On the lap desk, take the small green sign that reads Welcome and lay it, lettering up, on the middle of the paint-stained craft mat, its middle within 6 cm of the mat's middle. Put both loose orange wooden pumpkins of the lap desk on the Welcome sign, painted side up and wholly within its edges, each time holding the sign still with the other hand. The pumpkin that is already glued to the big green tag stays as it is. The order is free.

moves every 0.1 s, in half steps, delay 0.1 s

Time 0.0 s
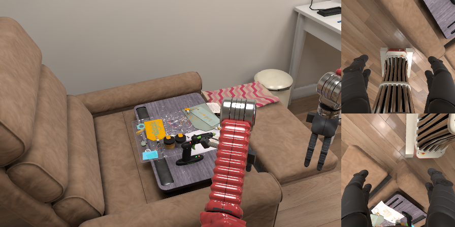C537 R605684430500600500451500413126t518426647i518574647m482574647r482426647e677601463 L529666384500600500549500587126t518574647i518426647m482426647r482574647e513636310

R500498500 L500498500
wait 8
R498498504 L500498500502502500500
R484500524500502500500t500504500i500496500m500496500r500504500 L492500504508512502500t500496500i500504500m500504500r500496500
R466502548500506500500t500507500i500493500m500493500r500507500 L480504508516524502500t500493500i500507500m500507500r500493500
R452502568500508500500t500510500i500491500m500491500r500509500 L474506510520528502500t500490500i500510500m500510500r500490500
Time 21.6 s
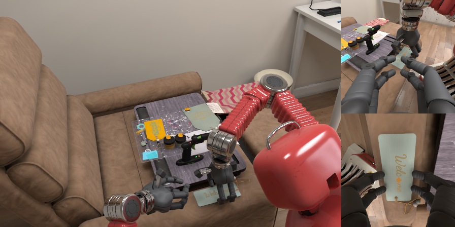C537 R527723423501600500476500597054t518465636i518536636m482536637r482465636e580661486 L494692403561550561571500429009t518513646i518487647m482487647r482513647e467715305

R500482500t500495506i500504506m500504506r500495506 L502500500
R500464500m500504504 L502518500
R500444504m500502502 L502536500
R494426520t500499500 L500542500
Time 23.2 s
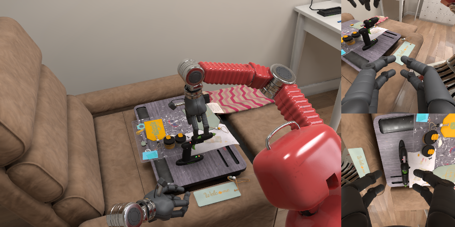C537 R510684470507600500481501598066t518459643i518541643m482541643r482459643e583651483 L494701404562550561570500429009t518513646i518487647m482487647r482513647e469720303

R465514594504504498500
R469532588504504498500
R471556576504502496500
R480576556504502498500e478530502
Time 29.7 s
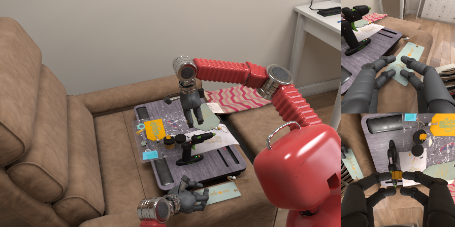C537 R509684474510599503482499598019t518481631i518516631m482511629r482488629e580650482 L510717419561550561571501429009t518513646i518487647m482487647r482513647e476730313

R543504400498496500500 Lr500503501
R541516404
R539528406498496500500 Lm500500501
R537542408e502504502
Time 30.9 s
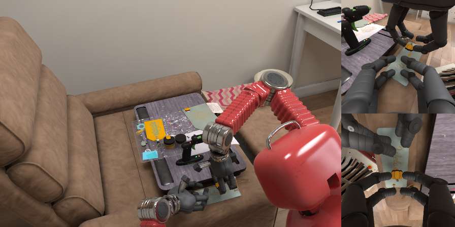C537 R530718425510599504475499597019t518481631i518516631m482511629r482488629e579657484 L510717419561550562571501429009t518513646i518487647m482486647r482513647e476729313

R502530496 Lr500501501
R502514500
hold
Lm500502499
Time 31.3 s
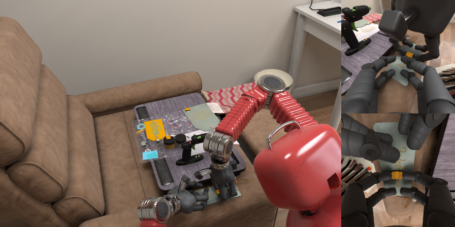C537 R530723425510599503475500597019t518481630i518516631m482511629r482488629e578662485 L510717419561550561571501429009t518513646i518487647m482486647r482513647e476729313

Lr500501500
Rt500502500i500496498
Rt500501500i500499499
Rt500499500i500501500
Rm500501500r500499500 Lm500500501
Rt500498500i500501500m500502500r500498500
R500498500i500502500
Rt500496500i500504500m500504500r500496500 Lm500499500r500501501
Rt500494500i500507500m500509501r500491501
Rt500494501i500508500m500512501r500489501
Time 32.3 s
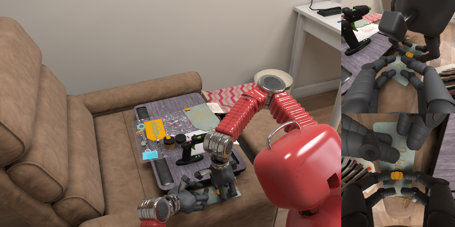C537 R530724425510599503475500597024t518478630i518518631m482513629r482486629e578662485 L510717420561550561571501429009t518513646i518487647m482488647r482513646e476729313

Rt500498500m500510501r500491501 Lm500499500
Rm500506501r500495501 Lm500499500
hold
hold
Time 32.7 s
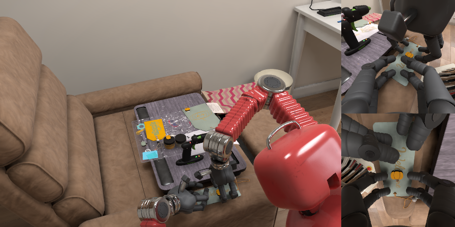C537 R530724425510599503475500597036t518473630i518526631m482525630r482475630e578662485 L510717419561550561571501429009t518513646i518487647m482487646r482513646e476729313

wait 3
R500496500
R500494500 Lm500499501
R502492500
R502490500
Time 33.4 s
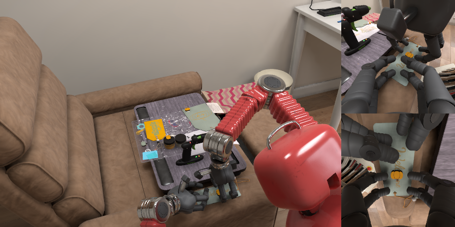C537 R530723425510599503475500597037t518474630i518526631m482526630r482475630e578662485 L510717419561550561571500429009t518513646i518487647m482487646r482513646e476729313

R500484500 Lm500498501
R498464502 Lr500502501
R496442506e508470496
R490422520e512466496
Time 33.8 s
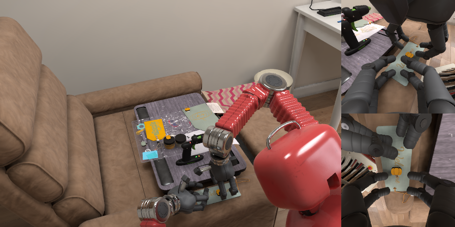C537 R530717425510599503475500597037t518474630i518526631m482526630r482475630e579660485 L510717419561550561571501429009t518513646i518487647m482487647r482513647e476729313

R480414538e516470496
R470414552500502500500e516470496
R464420562
R458426570500502500500
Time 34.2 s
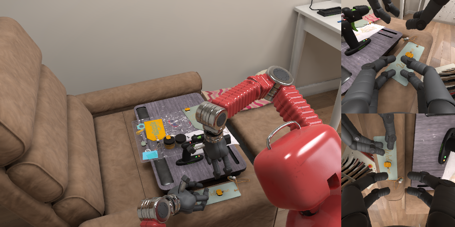C537 R524699434510599502476500597037t518474630i518526631m482526630r482475630e582653484 L510717419561550561571501429009t518513646i518487647m482487647r482513647e476730313

R457438574
R451448582502502500500
R451462584502502500500
R447476590502502500500e478494490
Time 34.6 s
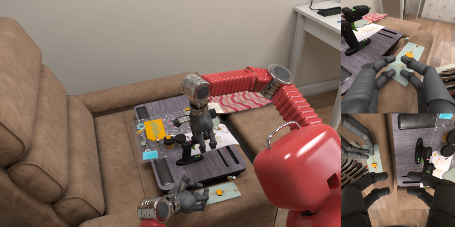C537 R514687452510599502478501597037t518474630i518526631m482526630r482475630e581650482 L510717419561550561571501429009t518513646i518487647m482487647r482513647e476730313

R447488590502502500500
R447494592502504500500 Lm500497500
R445500592
R443504594
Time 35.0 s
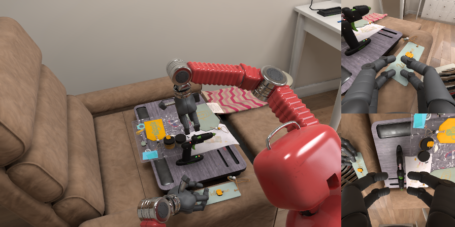C537 R502684472511599501480501598037t518474630i518526631m482526630r482475630e575650480 L510717419561550561571501429009t518513646i518487647m482487646r482513647e476730313

R447512590504502502500e450502476
R451532584 Lm500500501
R455552574502502502500
R466578556502502500500 Lr500502502
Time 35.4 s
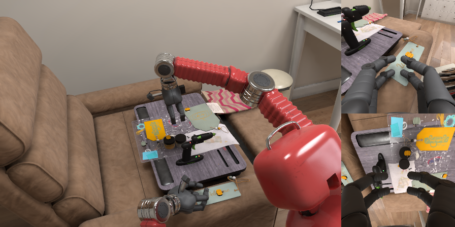C537 R491689491510599501481501598037t518474630i518526631m482526630r482475630e564651475 L510717419561550561571501429009t518513646i518487647m482486647r482513647e476730313

R478588534
R490578518
R496560508 Lm500501500r500502501
R498532504e504508504
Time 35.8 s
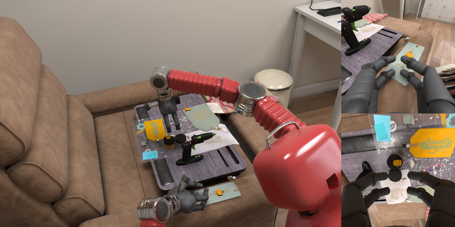C537 R487707498511599501482501598037t518474630i518526631m482526630r482475630e558660474 L510717419561550561571501429009t518513646i518487647m482486647r482513647e476730313

Re500498500
R500496498
Lm500501499r500502500
R500500500
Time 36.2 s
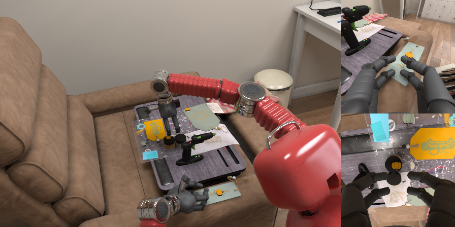C537 R486709498510599502482500598037t518474630i518526631m482526630r482475630e559662475 L510717419561550561571501429009t518513646i518487647m482486647r482513647e476729313

R500514496 Lm500502499
R500532494500502500500
R500540496
R500538496500502500500
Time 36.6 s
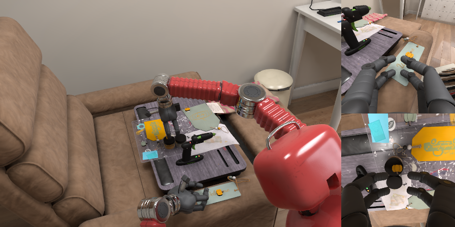C537 R486715497510599502483500599037t518474630i518526631m482526630r482475630e559664476 L510717420561550561571501429009t518513646i518487647m482487646r482513646e476730313

R500528498
R500522500
R500508500
Lr500501501
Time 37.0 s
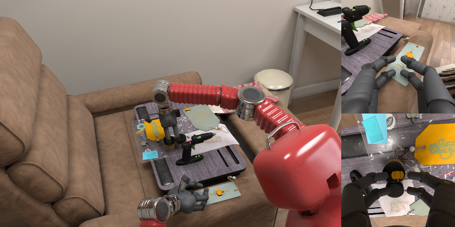C537 R486721497511599502483500599037t518474630i518526631m482526630r482475630e560667477 L510717420561550561571501429009t518513646i518487647m482487646r482513646e476730313

hold
hold
Rt500503500i500498500m500499500r500502500
Rt500506500i500495500m500495500r500505500 Lm500500501
Rt500509500i500492500m500492500r500508500
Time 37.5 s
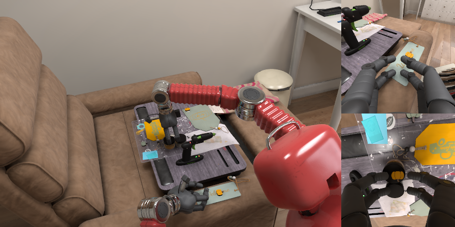C537 R486721497510599502483500599034t518475630i518525631m482525630r482475630e560667477 L510717419561550561571501429009t518513646i518487647m482488646r482513646e476730313

Rt500508500i500495500m500495500r500505500
Rt500501500i500495500m500495500r500505500 Lm500499500
Rt500495500i500499500m500498500r500501500
Rt500497499i500496498m500497499r500503499
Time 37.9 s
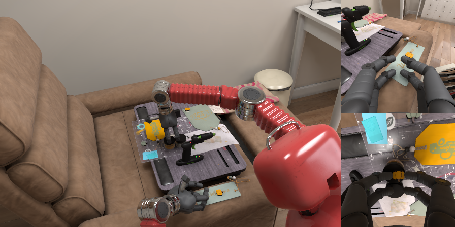C537 R486721497510599502483500599022t518481630i518520631m482518630r482482630e560667477 L510717419561550561571501429009t518513646i518487647m482488647r482513647e476730313

Rt500500499i500496498r500503498
Rt500503499i500495498m500496498r500504498 Lm500499500
Rt500503500i500496499r500504499
Rt500503500 Lm500498500
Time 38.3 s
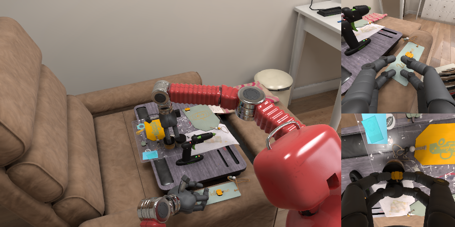C537 R486721497510599502483500599021t518480630i518516629m482515629r482486629e560667477 L510717419561550561571501429009t518513646i518487647m482488646r482513647e476730313

Rt500503499i500496499m500498500
Rt500503499r500501500
R502492500 Lr500502501
R502484500t500503499 Lm500500501
R500476500t500504499i500494499m500498500r500502500
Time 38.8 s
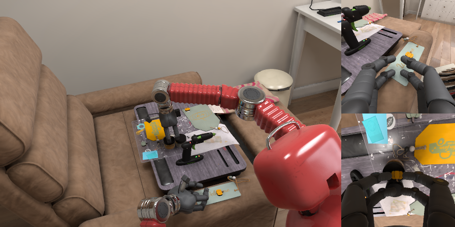C537 R486720497510599502483500599019t518481630i518516630m482513629r482488628e560667477 L510717419561550561571500429009t518513646i518487647m482486646r482513647e476730313

R500470500
R500478498
hold
hold
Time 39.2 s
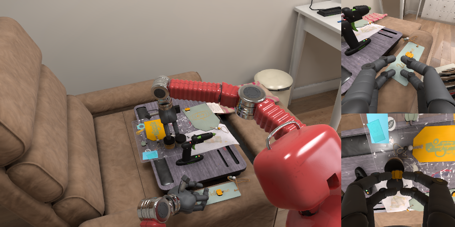C537 R486716497510599502483500599019t518481631i518516631m482511628r482490628e559665476 L510717419561550561571501429009t518513646i518487647m482487647r482513647e476730313

Rm500501501r500499501 Lm500501500
R502494500t500503499i500496498
R502472498m500502501r500498501
R504444496t500502499i500497498e500470492
R506422492 Lr500501501
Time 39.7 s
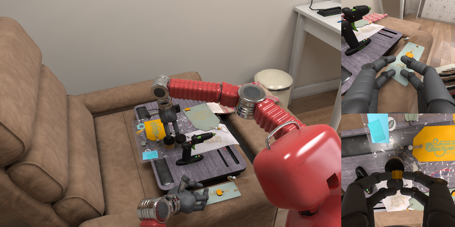C537 R486713497510599502483500599019t518481631i518516631m482512629r482489629e559664476 L510717420561550561571501429009t518513646i518487647m482487647r482513647e476730313

R510408488m500501500r500499500
R518408476500498500500
R528412462
R542430444500498500500t500503499i500495498m500499500r500501500e546464516 Lm500500499e502504498
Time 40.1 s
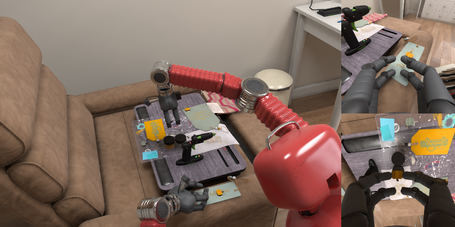C537 R488695494510599502483500599019t518481631i518516631m482513630r482488629e560656474 L510717419561550561571501429009t518513646i518487647m482487647r482513647e476729313

R553454428500496500500t500504498i500494497m500498499r500502499e558476524
R561476422e558488526
R561490418498498498500
R563500416498498498500i500495497
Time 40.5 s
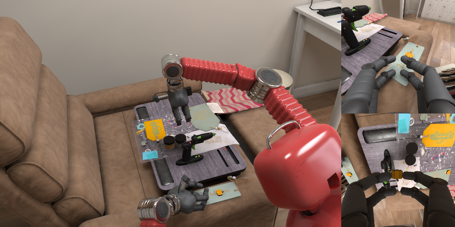C537 R499684480509600503481499598019t518481631i518516631m482512629r482489629e572650479 L510717419561550561571501429009t518513646i518487647m482487646r482513647e476730313

R563498416498498500500t500503498
R561504416498498500500i500495498
R561512416498498498500m500501501r500499501e534502512
R559524420498498498500e530502510
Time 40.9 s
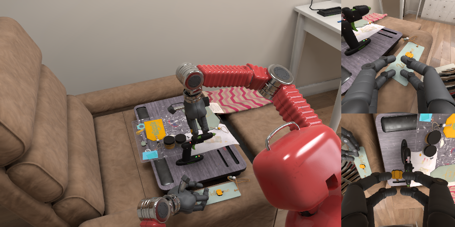C537 R513685461509600504479498598019t518481631i518516631m482511629r482489629e582651483 L510717419561550561570500429009t518513646i518487647m482487646r482513647e476730313

R557534422498496498500t500503499e524508510 Lr500502500
R555548426i500496498e518514510
R550554430496498500500e516512508
R548564434496498500500m500501500r500499500e510518508 Lm500500501
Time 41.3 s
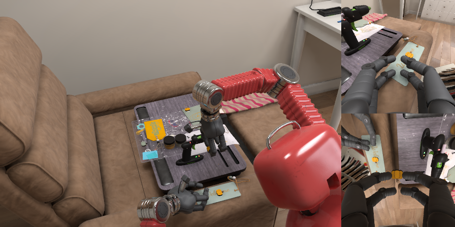C537 R526692444509599504476498597019t518481631i518516631m482512629r482489629e588651485 L510717420561550561571500429009t518513646i518487647m482487646r482513646e476729313

R544570438498498498500t500502499i500497498
R538576448
R532576456498498500500 Lr500501501
R522570472t500503499i500495498m500499500r500501500
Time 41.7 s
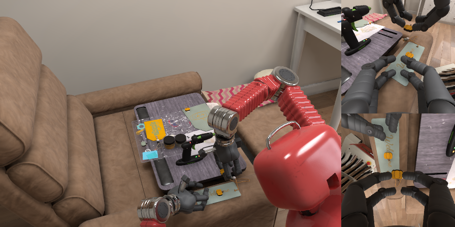C537 R535708431510599504475499597019t518481631i518516631m482513630r482488630e588656486 L510717420561550562571501429009t518513646i518487647m482488646r482513646e476730313

R512560484t500504498m500498499r500502499
R504542494 Lm500499500r500501501
R502528498
R500514500t500503498
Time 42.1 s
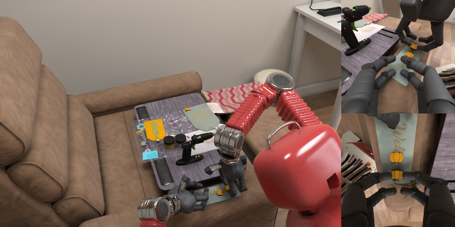C537 R538722427510599503474500597019t518481631i518516631m482512629r482489629e586662487 L510717419561550561571501429009t518513646i518487647m482488647r482513646e476730313

Ri500495498m500501501r500499501
Rm500499500r500501500
Rt500504499i500494498
Rt500503500i500496499m500499500
Rt500501500i500498500m500501500r500499500
Rt500499500i500501500 Lm500499501
Rm500502500r500498500
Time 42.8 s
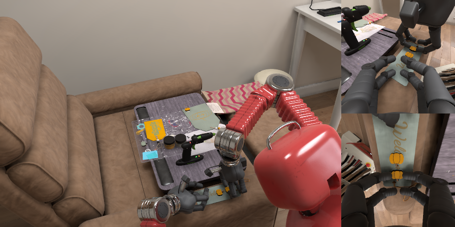C537 R538723427509600503475500597019t518481630i518516630m482511629r482490629e586663488 L510717419561550561571501429009t518513646i518487647m482487646r482513646e476730313

Rt500498500m500502500r500498500
Ri500502500m500502500r500498500
Rt500496500i500504500m500504500r500496500 Lr500502501
Rt500494500i500508500m500509501r500491501
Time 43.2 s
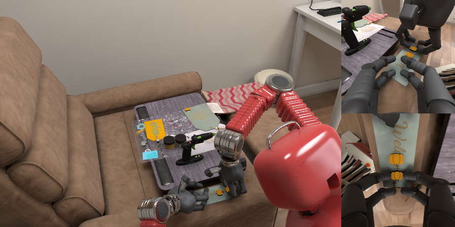C537 R538724427510600503474500597022t518479630i518518630m482513629r482488629e586663488 L510717419561550561571501429009t518513646i518487647m482487647r482513647e476730313

Rt500492502i500509500m500512501r500487501
Rt500491502i500510500m500514501r500486501
Rt500491505i500510504m500513504r500486504
Rt500487510i500511509m500513508r500487508
